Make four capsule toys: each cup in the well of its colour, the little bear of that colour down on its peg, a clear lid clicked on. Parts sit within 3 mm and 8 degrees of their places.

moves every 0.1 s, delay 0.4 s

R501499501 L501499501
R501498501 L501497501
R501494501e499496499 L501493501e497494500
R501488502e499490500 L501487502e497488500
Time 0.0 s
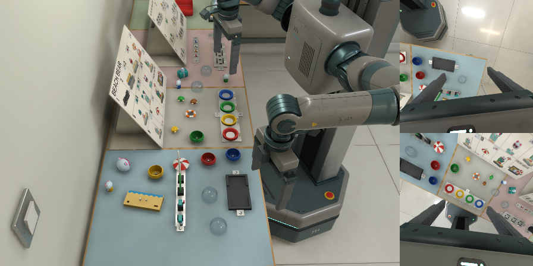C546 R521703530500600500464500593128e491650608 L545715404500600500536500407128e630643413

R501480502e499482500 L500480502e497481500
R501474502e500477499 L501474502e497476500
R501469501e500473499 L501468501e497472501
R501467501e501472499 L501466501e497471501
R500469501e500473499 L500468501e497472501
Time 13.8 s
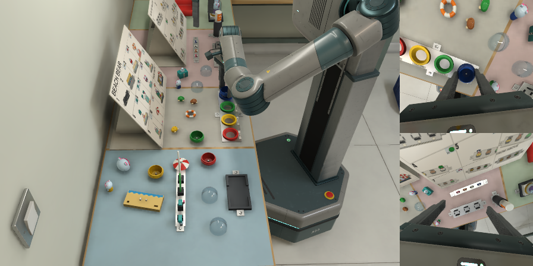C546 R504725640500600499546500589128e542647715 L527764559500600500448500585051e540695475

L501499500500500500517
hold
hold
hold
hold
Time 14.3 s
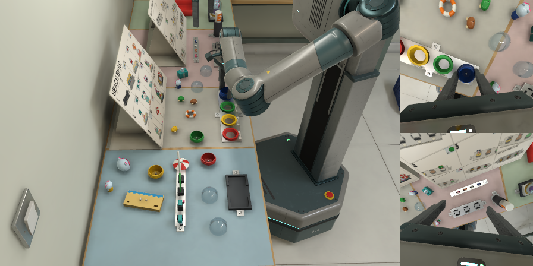C546 R504725640500600499546500589128e542647715 L527764559500600500448500585051e540695475

L501499499
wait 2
L501488499
L501477499
L500463495
L499457487500500500504
L495459469
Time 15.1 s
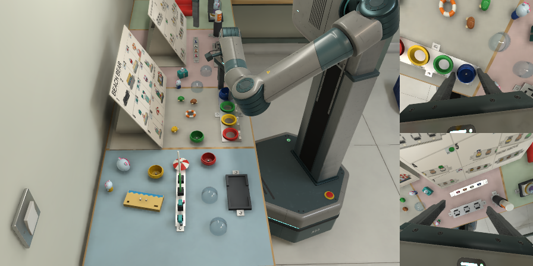C546 R504725640500600499546500589128e542647715 L527764559500600500448500585068e540695475

L491467452
L488479436
L486489427
L485495422
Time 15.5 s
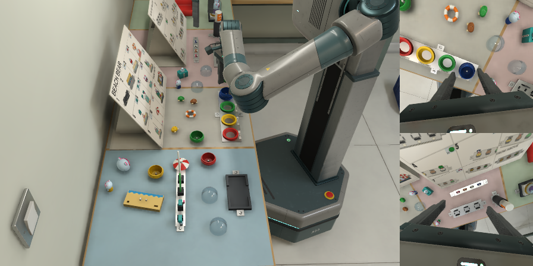C546 R504725640500600499546501589128e542647715 L527752557500600500448500585072e538687471

L484498421
L484499421
L484499421
L484499421
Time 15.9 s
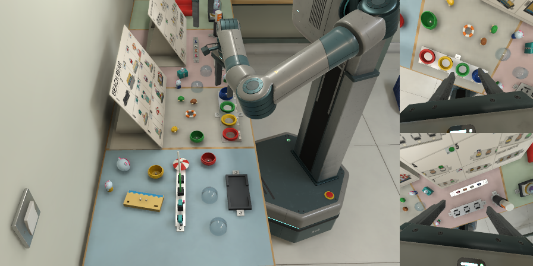C546 R504725640500600499546501589128e542647715 L523746539500600500448500585072e542682456

L484499420
L484500420
L485503422
L486510430
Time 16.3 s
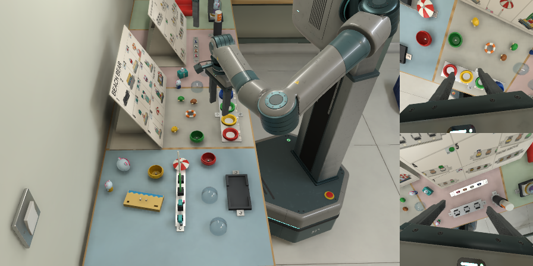C546 R504724640500600499546501589128e542647715 L516745509500600500448500585072e558676433

L488517441
L492523459
L496523476
L499517489
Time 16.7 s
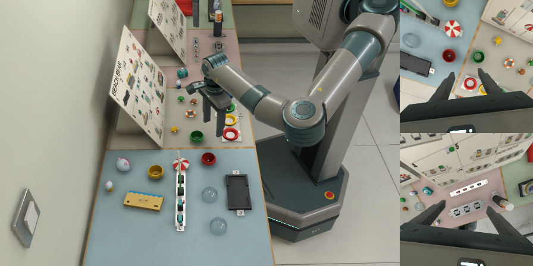C546 R504724640500600499546501589128e542647715 L511746486500600500448500585072e568673423

hold
hold
hold
hold
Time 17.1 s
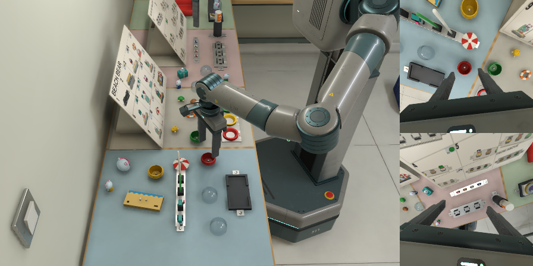C546 R504724640500600499546500589128e542647715 L508753470501600500448500585072e574674419

L502507499
L503515499
L503521499
L502522499
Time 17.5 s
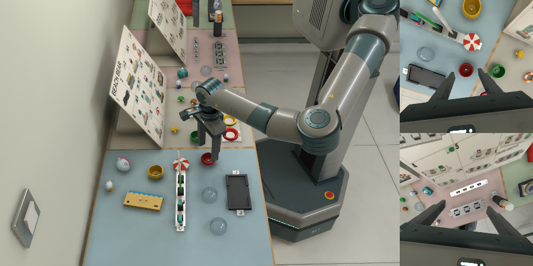C546 R504725640500600499546501589128e542647715 L508755469500600500448500585072e575675419

L502520500
L502516500
L501509500
hold
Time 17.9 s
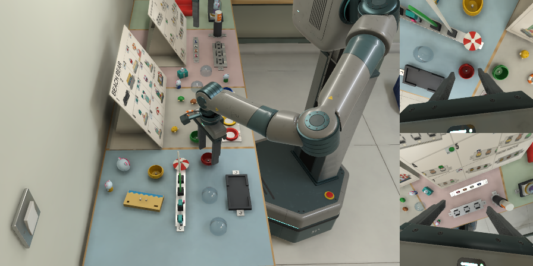C546 R504725640500600499546500589128e542647715 L508761469500600500448500585072e575678420

hold
L501499499500500500476
hold
hold
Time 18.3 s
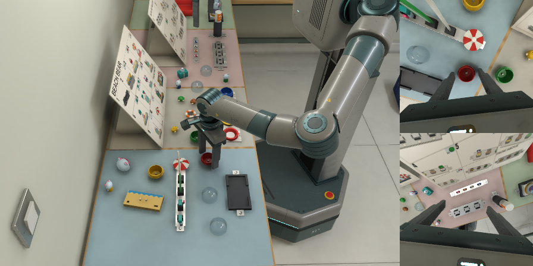C546 R504725640500600499546500589128e542647715 L508765469500600500448500585072e575680420

hold
hold
hold
L501488500
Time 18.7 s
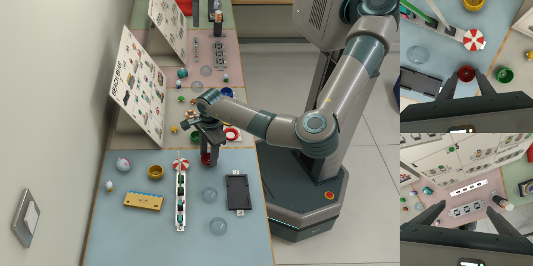C546 R504725640500600499546500589128e542647715 L508765469500600500448500585052e575680421

L502475500
L502458502
L505449506
L514450519
L524458534
L535473551e488494506
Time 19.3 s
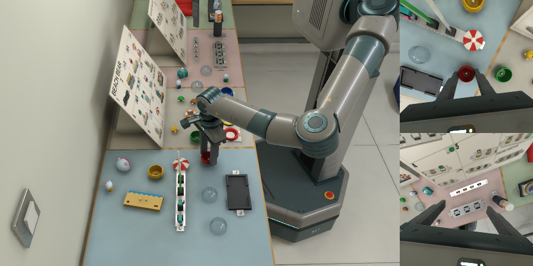C546 R504725640500600499546500589128e542647715 L508760469500600500448500585051e575677419

L541486562e482503513
L542499564e479510517
L539509558
L529517543
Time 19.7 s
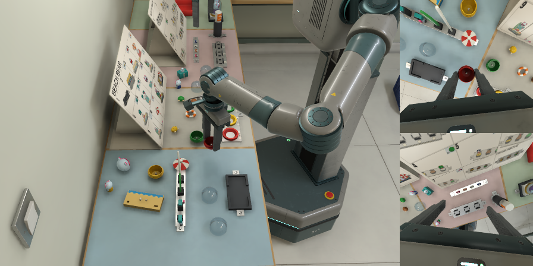C546 R504724640500600500546500589128e542647715 L511746474500600500447500585051e575672418

L519520527
L510515513
L505508505
hold
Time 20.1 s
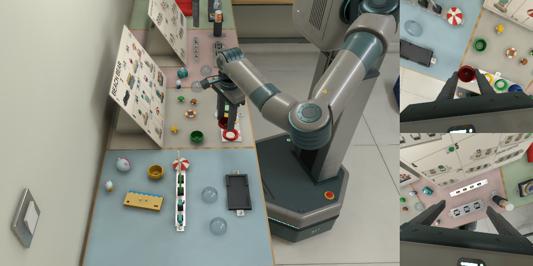C546 R504725640500600499546500589128e542647715 L526745497500600499448500585051e567676424

hold
hold
L502508499
L502518499
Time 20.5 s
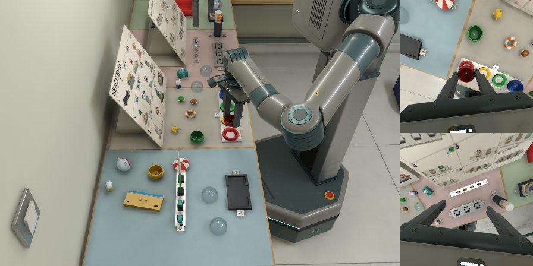C546 R504724640500600499546500589128e542647715 L529749502500600500448500585051e567679426

L502527499
L502530500
L501527500
L501522500
L501515499
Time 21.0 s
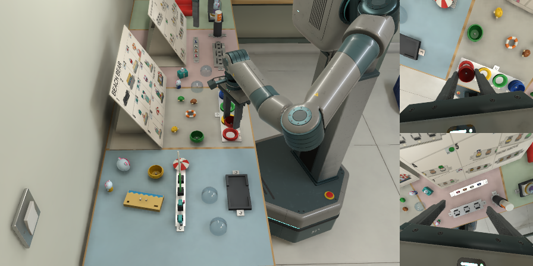C546 R504725640500600499546501589128e542647715 L529752502500600500448500585051e567680426

L501510499500500501500
L501505500
L501502500
hold
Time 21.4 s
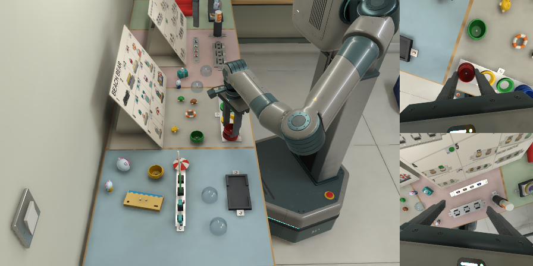C546 R504725640500600499546500589128e542647715 L529762502501600500448500585051e569686428

hold
L501500500500500500517
L501499500
hold
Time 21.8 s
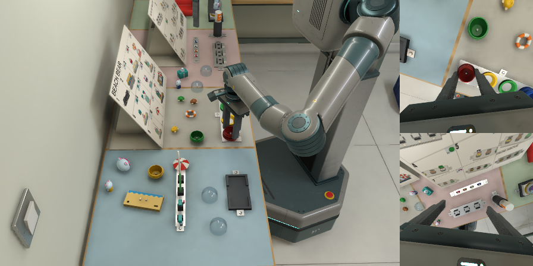C546 R504724640500600499546501589128e542647715 L529764502500600500448500585051e569687428

hold
hold
hold
L501488499
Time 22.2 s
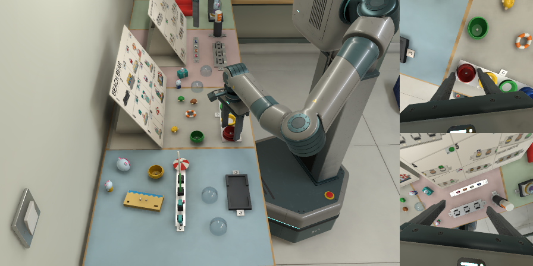C546 R504725640500600499546500589128e542647715 L529764502500600500448500585068e569687428

L500476499500499500500
L496462496500495500500
L489457490500489500504
L474460479500480500500
L458469469500472500500
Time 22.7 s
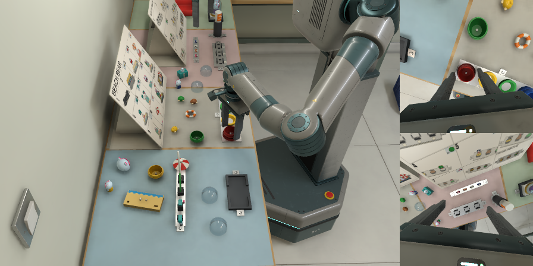C546 R504725640500600499546500589128e542647715 L529761502500600500447500585068e569685427

L445481460500464500500
L438490455500459500500
L435496452500455500500
L434498451500454501500
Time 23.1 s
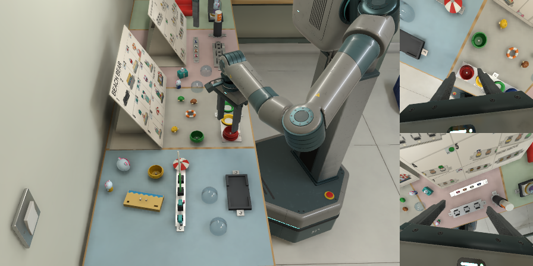C546 R504725640500600499546501589128e542647715 L523749498500600500435500576068e568680426

L433499451500452501500
L433499451500453501500e476494519
L433501451499454501500
L434502452499457501500
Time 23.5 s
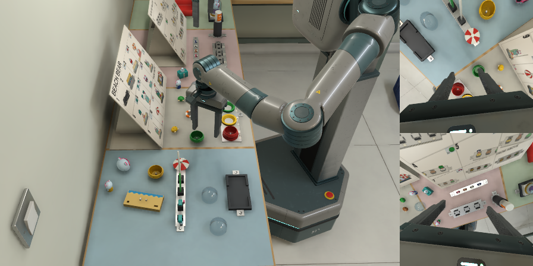C546 R504725640500600500546500589128e542647715 L503746483501600500408501538072e566676426

L441510457499462501500
L450518463499469501500
L466524474498477502500
L480524484498485502500
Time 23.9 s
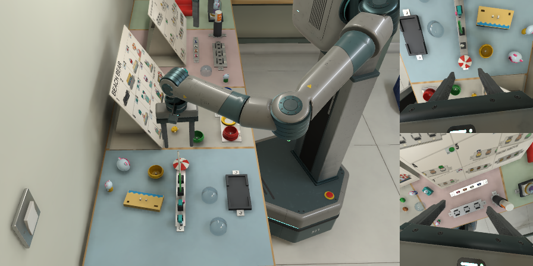C546 R504724640500600500546500589128e542647715 L477746465501600501402501479072e556674434

L492518492498492502500
hold
L501503498499499501500
hold
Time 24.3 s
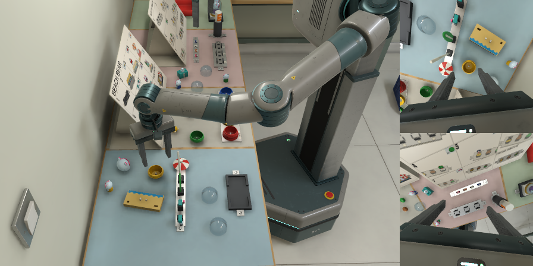C546 R504725640500600500546500589128e542647715 L463752455501600501413501450072e547675445

hold
hold
L502507500
L503514500
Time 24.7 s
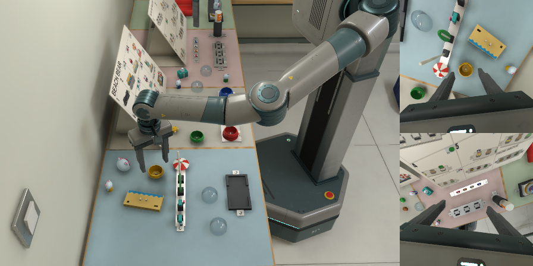C546 R504724640500600499546501589128e542647715 L463755455500600500415500448072e547677446

L503521500
L502522500
L502520500
L501515500
L502509499
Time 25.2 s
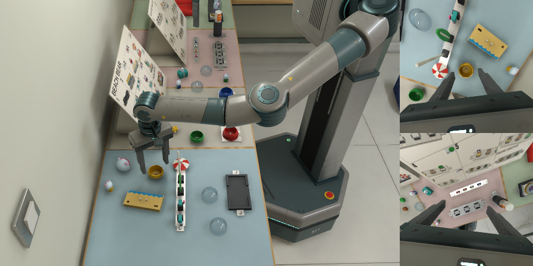C546 R504725640500600499546501589128e542647715 L463758455500600500415500448072e547678446

hold
hold
L501499499500500500476
hold
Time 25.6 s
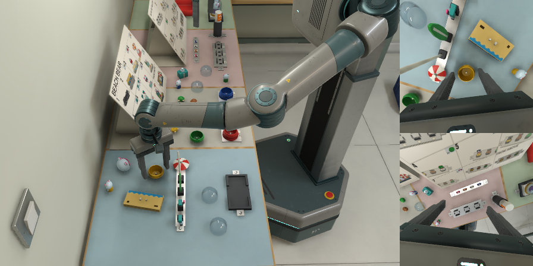C546 R504725640500600499546500589128e542647715 L463765455500600500415500448072e547681449

hold
hold
hold
L502499500
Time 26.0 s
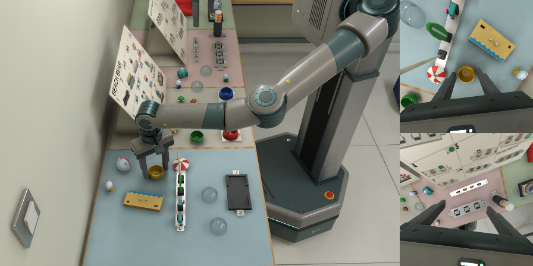C546 R504724640500600499546500589128e542647715 L463765455500600500415500448052e547682449

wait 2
L502488500
L502475500
L503458501e501479487
L506449504500501500500
L516449515500503500500
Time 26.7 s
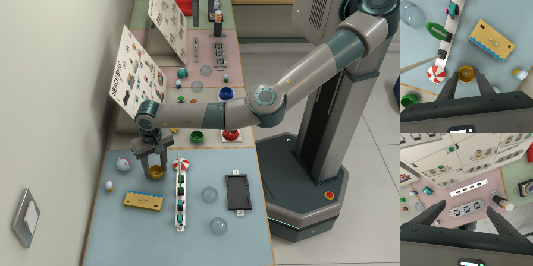C546 R504725640500600499546500589128e542647715 L463765455500600500415500448051e547681449

L529458527501505500500
L543472541501507500500
L553484550501508499500
L559493557500509499500e519507483
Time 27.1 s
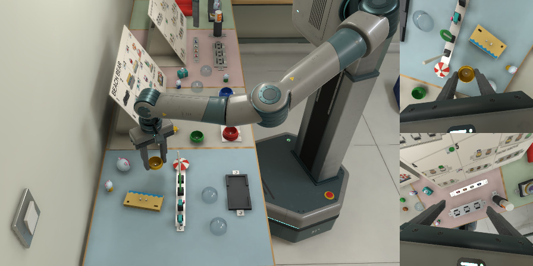C546 R504725640500600499546500589128e542647715 L464750456500600499414499449051e549674443

L561497560501510499500
L562499560501511499500
L562500560501511499500
L562500560501511498500
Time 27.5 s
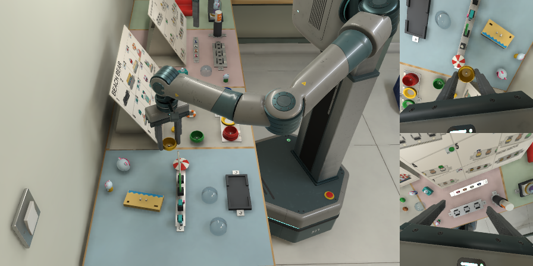C546 R504724640500600499546501589128e542647716 L479743471499600499410499456051e556675434

L562501561501511498500
L562501561501511499500
L561502560501510499500
L556506555501509499500
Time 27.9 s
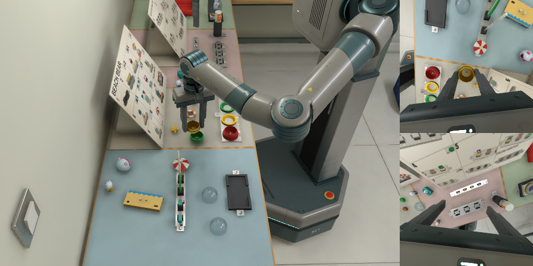C546 R504725640500600499546501589128e542647715 L497742489498600499406498466051e560677432

L549511548501507499500e489518522
L537518535500505499500
L524519523500504499500
L513515511
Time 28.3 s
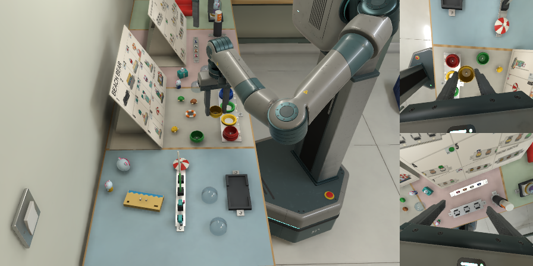C546 R504725640500600499546500589128e542647715 L517743509499600499402498478051e559683435

L506508505501501499500
hold
hold
hold
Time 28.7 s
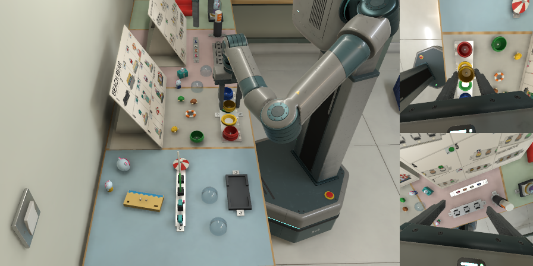C546 R504725640500600499546501589128e542647715 L528748520499600499401499484051e556688441

L501508499
L501517499
L501526499
L501529499
L502527499
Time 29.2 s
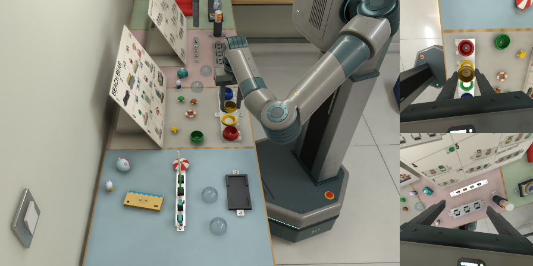C546 R504725640500600499546501589128e542647715 L529750521500600500401500484051e557690442

L502522500
L501515500
L501510500
hold
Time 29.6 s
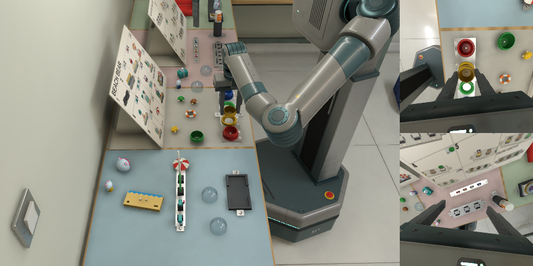C546 R504725640500600499546500589128e542647715 L529757521500600500401500484051e559694442

L501502499
L501500499
hold
hold
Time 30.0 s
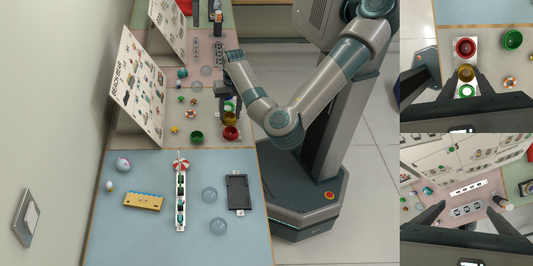C546 R504725640500600499546501589128e542647715 L529763521500600500401500484051e560697442

L501499500500500500517
hold
hold
hold
hold
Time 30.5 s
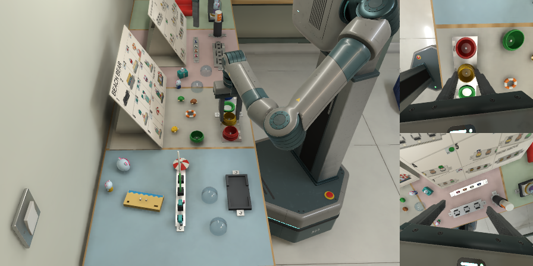C546 R504725640500600499546500589128e542647715 L529764521500600500401500484062e561697442

hold
L501488499
L500476498500500500504
L496462495
L490456491
L475459479
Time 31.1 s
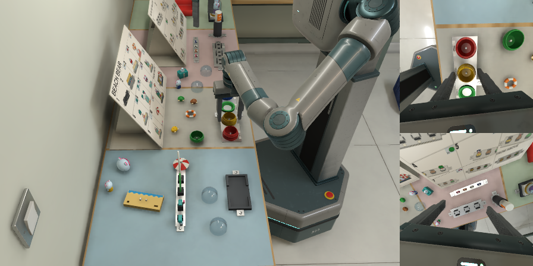C546 R504725640500600499546500589128e542647715 L529763521500600500401500484068e560697442

L461469468
L448482457500500500500
L442493453
L444506455
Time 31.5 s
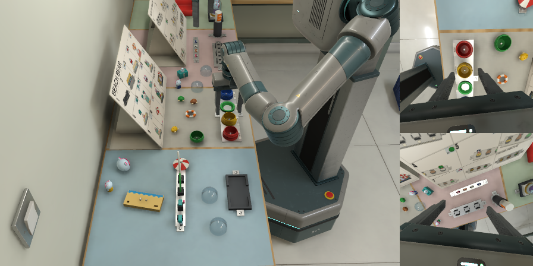C546 R504725640500600499546501589128e542647715 L525750518500600500401500484072e558689440

L451516461
L466523472
L480524483
L492518493
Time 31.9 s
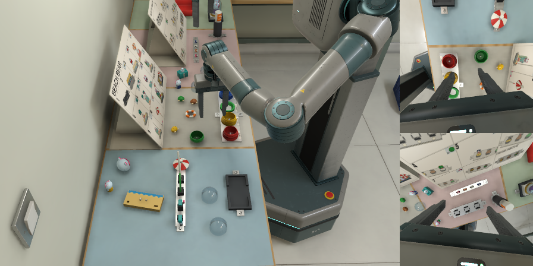C546 R504724639500600500546500589128e542647715 L507747504501600500401501484072e557682436

hold
L500503499
hold
hold
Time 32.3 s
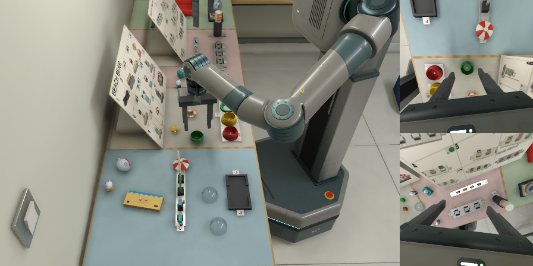C546 R504725640500600499546500589128e542647715 L498754497501600500401501484072e558684437

hold
L502507499
L503514499
L503521499
L502522500
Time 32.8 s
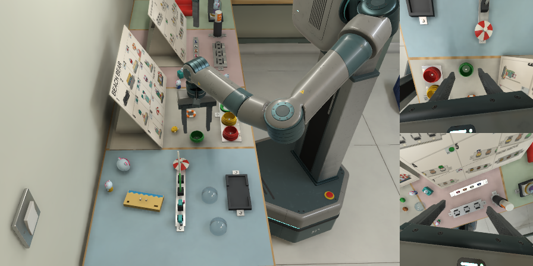C546 R504725640500600499546500589128e542647715 L497755496500600500401500484072e558684437

L501519500
L501515500
hold
L501504499
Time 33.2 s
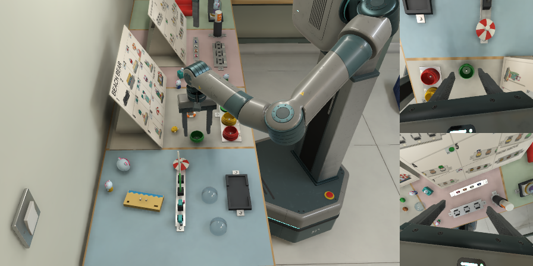C546 R504725640500600499546500589128e542647715 L498761496500600500401500484072e559687438

hold
L501500499500500501476
L501499500
hold
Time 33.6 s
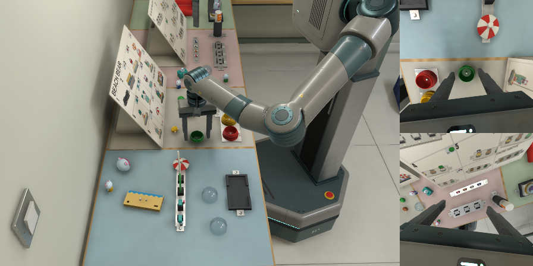C546 R504725640500600499546500589128e542647715 L498765496500600500401500484072e559689439

hold
hold
hold
L501487499
